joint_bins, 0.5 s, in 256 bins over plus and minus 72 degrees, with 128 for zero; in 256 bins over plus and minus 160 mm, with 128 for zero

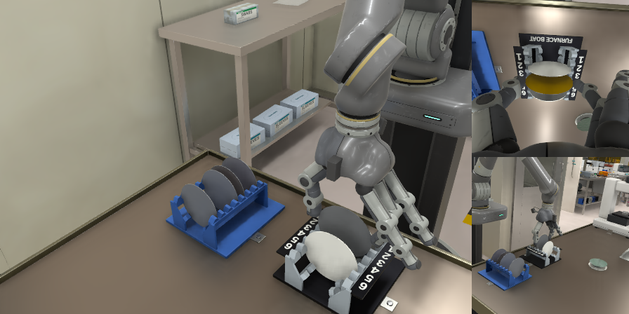R joints 5 21 18 115 -23 53 -85, 527 84 125, -1 0 -100, 3 100 0, 93, tips 0 -61 176, 30 121 160, 0 55 178, -30 121 160. Torso joints 701. Camera 1040 309 605, -63 -56 -54, -64 77 -6

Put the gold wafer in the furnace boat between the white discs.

127 131 127 129 128 123 131 131 128 128 128 128 128 128 128 128 128 128 128 128 128
